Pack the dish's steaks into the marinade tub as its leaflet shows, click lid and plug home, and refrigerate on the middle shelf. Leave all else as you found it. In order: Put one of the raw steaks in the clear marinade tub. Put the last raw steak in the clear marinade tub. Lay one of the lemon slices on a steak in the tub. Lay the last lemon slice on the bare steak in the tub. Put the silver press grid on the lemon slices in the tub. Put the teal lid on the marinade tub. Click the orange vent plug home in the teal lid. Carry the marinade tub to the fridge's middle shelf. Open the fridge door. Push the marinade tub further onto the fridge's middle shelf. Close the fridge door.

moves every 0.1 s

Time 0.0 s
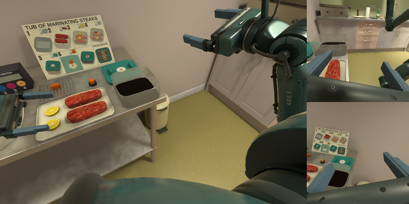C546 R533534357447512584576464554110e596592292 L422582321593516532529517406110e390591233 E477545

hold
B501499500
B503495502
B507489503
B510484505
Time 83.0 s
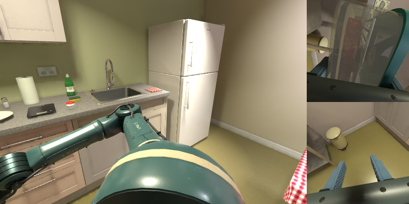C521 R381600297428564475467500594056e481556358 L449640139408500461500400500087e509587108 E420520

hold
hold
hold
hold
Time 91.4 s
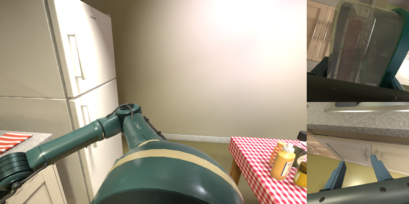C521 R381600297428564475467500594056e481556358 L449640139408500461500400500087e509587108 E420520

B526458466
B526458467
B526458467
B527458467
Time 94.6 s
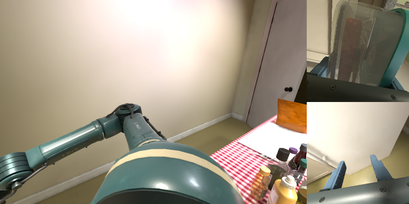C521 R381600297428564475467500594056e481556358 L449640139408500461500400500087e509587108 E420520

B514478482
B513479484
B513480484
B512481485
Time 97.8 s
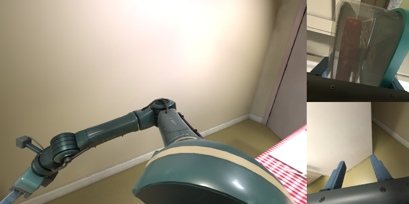C523 R405599327424564496494500600056e518555358 L427640157401503487497400499087e475586110 E436522

E648518
E661520
E668521
E668521
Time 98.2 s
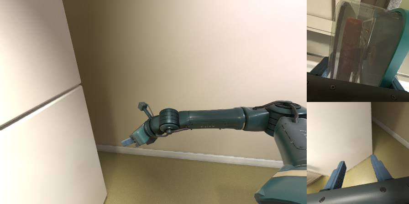C527 R488597364437564544557500582056e595553319 L399638218414503552497400501087e408584151 E475527

E661520
E647518
E628515
E603512
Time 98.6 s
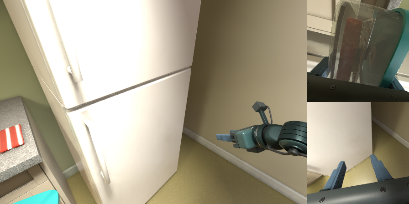C532 R575595343477564573596500529056e632551241 L414636282464503593498400503087e381582223 E512531

E574509
E543505
hold
hold
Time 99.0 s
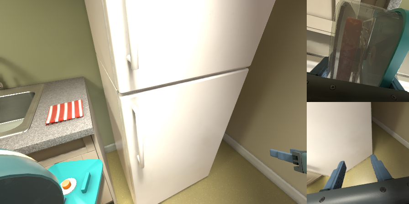C534 R602594321497564576600500504056e631550208 L431636302489503599499400503087e383582254 E527533

hold
hold
hold
hold
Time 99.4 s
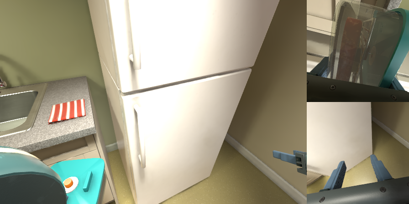C534 R602594320497564576600500504056e631550207 L432636302489503599499400503087e384582255 E527533

hold
hold
hold
hold
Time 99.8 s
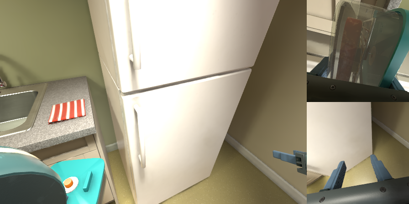C534 R602594320497564576600500504056e631550207 L432636302489503599499400503087e384582255 E527533

hold
R500503499e500503500 L500499500e501505499
R500507499e500507500 L500503500e501509499
R501511500e500512500 L500507500e501514499
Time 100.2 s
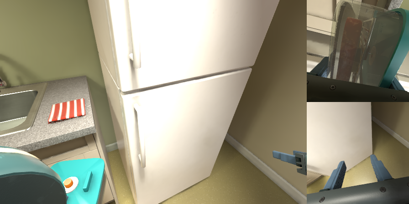C534 R602595320497564576600500504056e631550207 L431636302489503599499400503087e384582255 E527533

R501515500e500515500 L500511500e501517499
R500519500e500519500 L500515500e501521499
R500522499e500522500 L501518500e502524498
R500525499e500523500 L501521500e503526497
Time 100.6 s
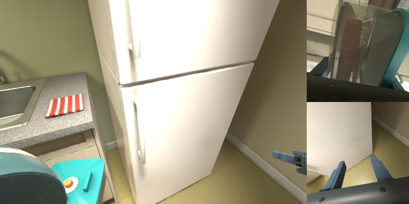C534 R602595320497564576600500504056e631551207 L432636302489503599499400503087e384582255 E527533

R501525499e500522500 L500521500e503525497
R501523500e500521500 L500519500e502524498
R501520500e500521500 L500516500e501523499
R500521499e500522500 L500517500e501524499
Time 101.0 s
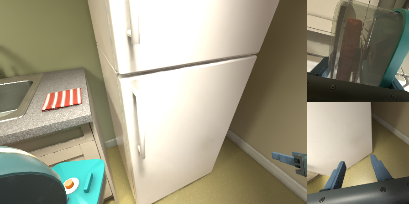C534 R602596320497564576600500504056e631551207 L432637302489503599499400503087e384583254 E527533

R500522499e500522500 L500518500e501524499
R500522499e500522500 L500518500e502524499
R501520500e500521500 L501516500e501522499
R500519500e500519500 L500514500e501522499
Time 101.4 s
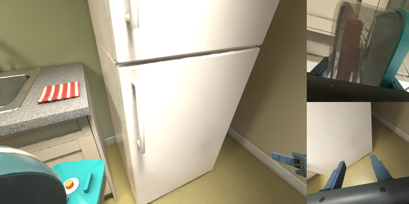C534 R602596320497564576600500504056e631551207 L431638302490503599499400503087e384583254 E527533

R500520500e500520500 L500516500e501523498
R500522499e500522500 L500518500e502524498
R501521499e500521500 L500517500e502523499
R501520499e500520500 L500515500e501522499
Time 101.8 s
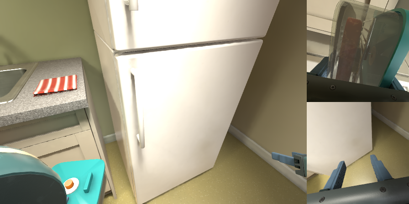C534 R602596320497564576600500504056e631551207 L431637302489503599499400503087e384583254 E527533

R500520500e500521500 L500517500e501523499
R500520500e500521500 L500517500e501523499
R500521500e500521500 L500517500e501523499
R501521499e500521500 L500517500e501523499
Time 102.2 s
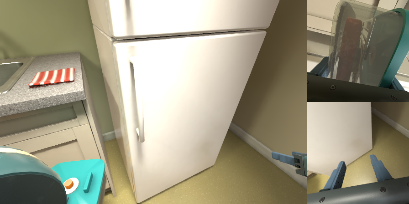C534 R602596320497564576600500504056e631551207 L431637302489503599499400503087e384583254 E527533

R500522499e500521500 L500517500e502524498
R500521499e500521500 L500517500e501523498
R500520500e500521500 L500516500e501523499
R501521500e500521500 L501517500e501523499
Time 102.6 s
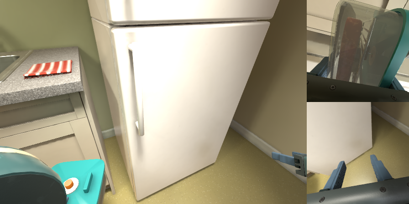C534 R602596320497564576600500504056e631551207 L431637302489503599499400503087e384582254 E527533

R501521500e500521500 L501517500e502523499
R500519500e500520500 L500515500e501521499
R500519500e500520500 L500515501e501521499
R500519499e500519500 L500515501e501521499
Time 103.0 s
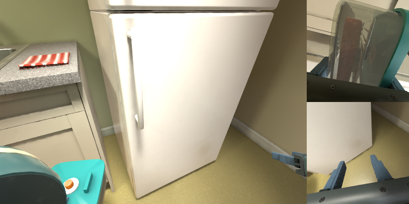C534 R602596320497564576600500504056e631551207 L432637302489503599499400503087e384583254 E527533

R500519499e500519500 L500515500e501521499
R500517500e500518500 L500513500e500520499
R501515500e500518500 L500510500e499519500
R501511500e500514499 L500507500e499516501
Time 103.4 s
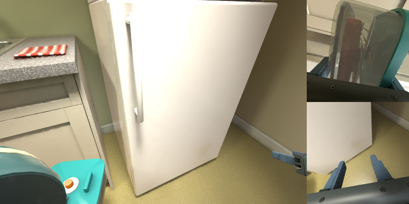C534 R602595320497564576600500504056e631551207 L432636302489503599499400503087e384582255 E527533

R500507499e500508500 L500503500
Re500502500
hold
hold
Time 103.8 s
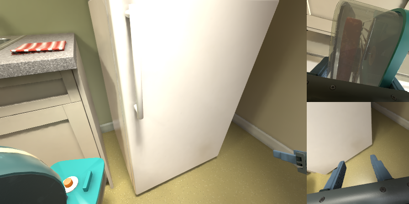C534 R602594320497564577600500504056e631550207 L431635302489503599499400503087e383581255 E527533

hold
hold
hold
hold
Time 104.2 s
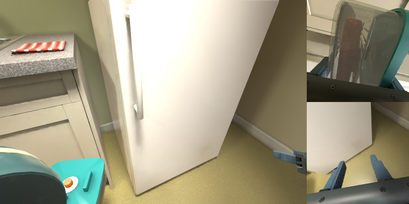C534 R602594320497564576600500504056e631550207 L432635302489503599499400503087e384581255 E527533

hold
hold
hold
hold
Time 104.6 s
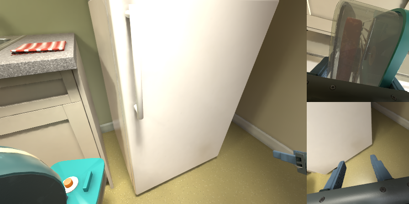C534 R602594320497564576600500504056e631550207 L432635302489503599499400503087e384582255 E527533

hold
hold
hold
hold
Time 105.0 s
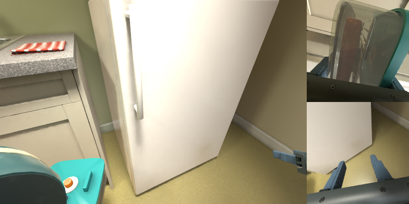C534 R602594320497564576600500504056e631550207 L432635302489503599499400503087e384582255 E527533

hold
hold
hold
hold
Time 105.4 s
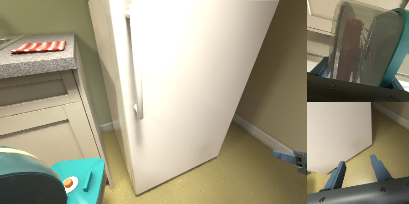C534 R602594320497564576600500504056e631550207 L432635302489503599499400503087e384582255 E527533

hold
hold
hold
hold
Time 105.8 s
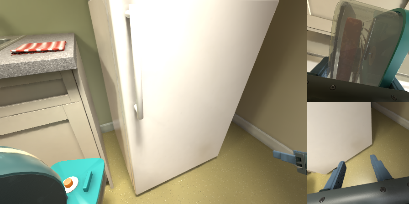C534 R602594320497564576600500504056e631550207 L432635302489503599499400503087e384582255 E527533

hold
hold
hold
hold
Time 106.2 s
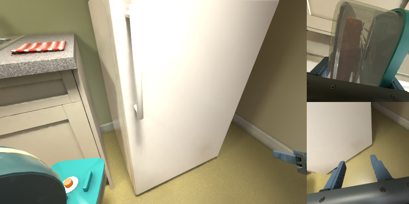C534 R602594320497564576600500504056e631550207 L432635302489503599499400503087e384582255 E527533

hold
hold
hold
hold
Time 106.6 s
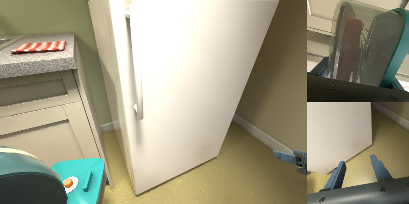C534 R602594320497564576600500504056e631550207 L432635302489503599499400503087e384582255 E527533

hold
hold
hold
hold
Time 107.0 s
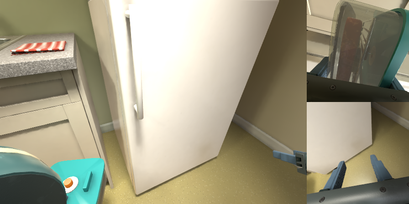C534 R602594320497564576600500504056e631550207 L432635302489503599499400503087e384582255 E527533

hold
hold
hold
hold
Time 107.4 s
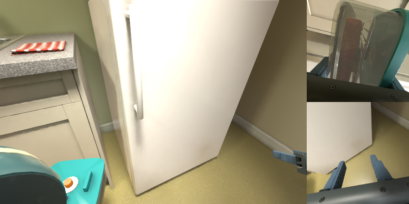C534 R602594320497564576600500504056e631550207 L432635302489503599499400503087e384582255 E527533

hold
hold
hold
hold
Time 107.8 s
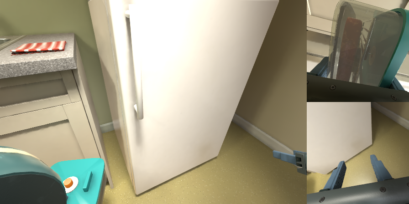C534 R602594320497564576600500504056e631550207 L432635302489503599499400503087e384582255 E527533

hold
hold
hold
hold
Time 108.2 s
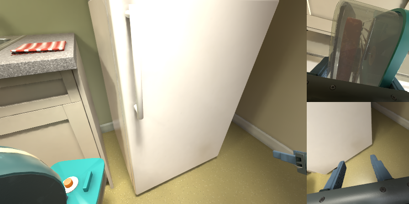C534 R602594320497564576600500504056e631550207 L432635302489503599499400503087e384582255 E527533

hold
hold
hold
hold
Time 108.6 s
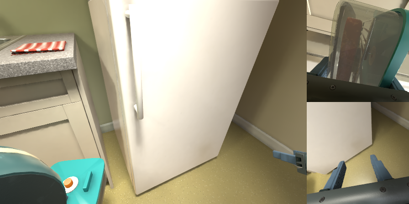C534 R602594320497564576600500504056e631550207 L432635302489503599499400503087e384582255 E527533

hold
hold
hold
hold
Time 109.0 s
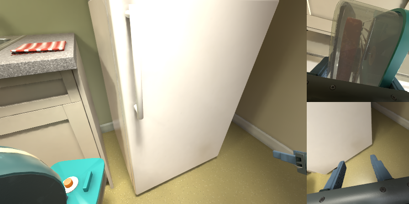C534 R602594320497564576600500504056e631550207 L432635302489503599499400503087e384582255 E527533

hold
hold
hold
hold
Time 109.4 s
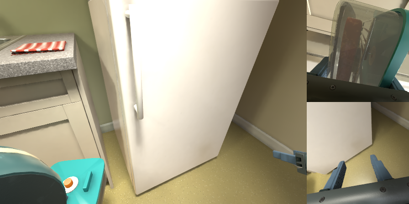C534 R602594320497564576600500504056e631550207 L432635302489503599499400503087e384582255 E527533

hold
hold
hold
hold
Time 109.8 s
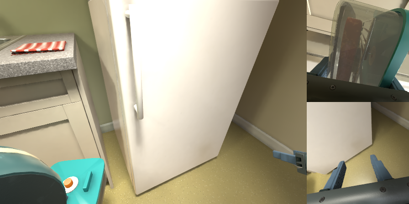C534 R602594320497564576600500504056e631550207 L432635302489503599499400503087e384582255 E527533

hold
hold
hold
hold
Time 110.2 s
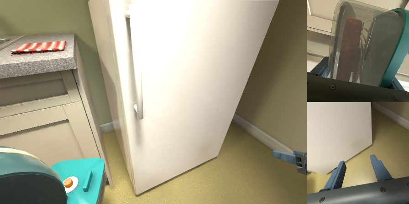C534 R602594320497564576600500504056e631550207 L432635302489503599499400503087e384582255 E527533

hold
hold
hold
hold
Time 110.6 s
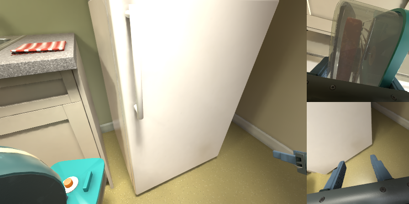C534 R602594320497564576600500504056e631550207 L432635302489503599499400503087e384582255 E527533

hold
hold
R495497501
R488494502
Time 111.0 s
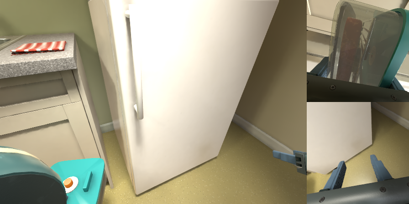C534 R601594320497564576600500504056e631550207 L432635302489503599499400503087e384582255 E527533

R477490503501499500500
R468486504
R459482506501499500500
R454479507501498500500
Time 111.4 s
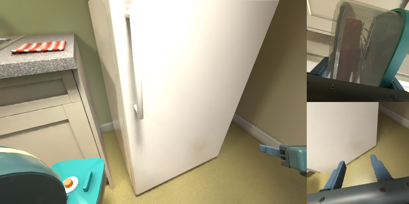C534 R588588322496564577600500505056e630550215 L432635302489503599499400503087e384582255 E527533

R453479507e494494535
R453479507501499501500
R453479507501499501500
R453479507502498500500
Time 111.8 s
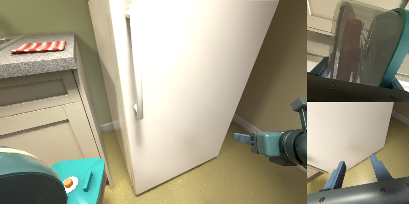C534 R567579326495563578600500507056e626548231 L432635302489503599499400503087e384582255 E527533

R452479507502498500500e483489541
R453479506
R453479506501499500500
R453479507501498501500
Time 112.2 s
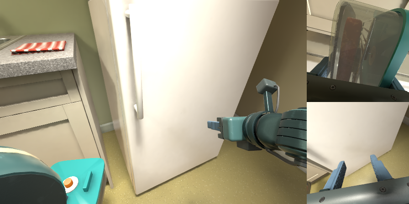C534 R546570328493561579600500509056e617544249 L432635302489503599499400503087e384581255 E527533

R453479508501498501500
R453478507501498500500
R453478507501498500500e463482532
R453478507e461481529
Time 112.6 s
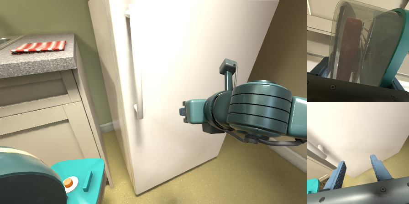C534 R525561332491560580599500511056e603537265 L432635302490503599499400503087e383581255 E527533

R452478507502499501500e460484526
R453479507502498501500e459485522
R455480506
R459481506501498500500
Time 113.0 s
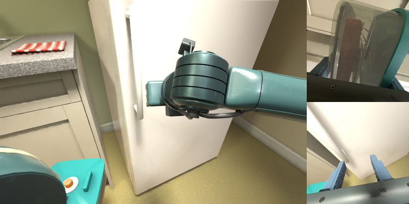C534 R505552335489558580599500513056e585531275 L432636302489503599499400503087e384582255 E527533

R466483505
R473487504
R481491502501499500500
R488494501
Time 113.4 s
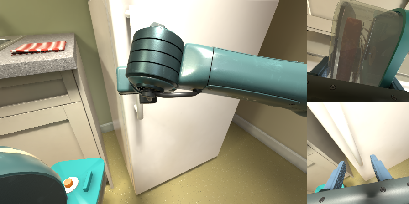C534 R492547336488558581599500515056e573527278 L432636302489503599499400503087e384582255 E527533

R495497501
hold
hold
R501499499
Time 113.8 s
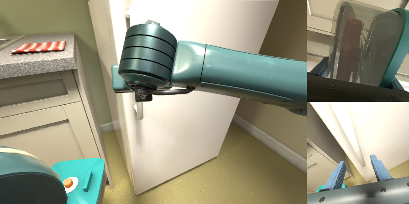C534 R491546337488557581599500515056e572526278 L432636302489503599499400503087e384582255 E527533

hold
hold
hold
R501499499
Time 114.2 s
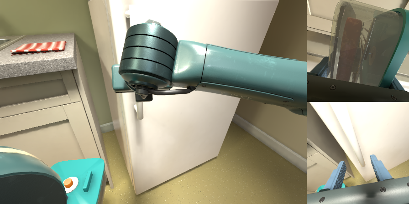C534 R491546337488557581599500515056e572526278 L432636302489503599499400503087e384582255 E527533

hold
hold
hold
hold
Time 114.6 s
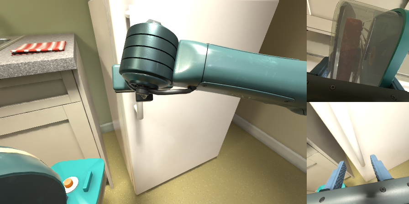C534 R491546337488557581599500515056e572526278 L432636302489503599499400503087e384582255 E527533

hold
hold
hold
hold
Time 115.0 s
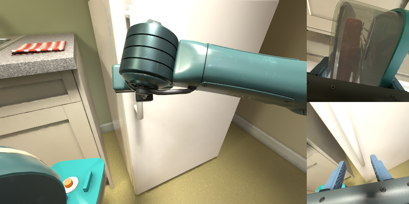C534 R491546337488557581599500515056e572526278 L432636302489503599499400503087e384582255 E527533

hold
hold
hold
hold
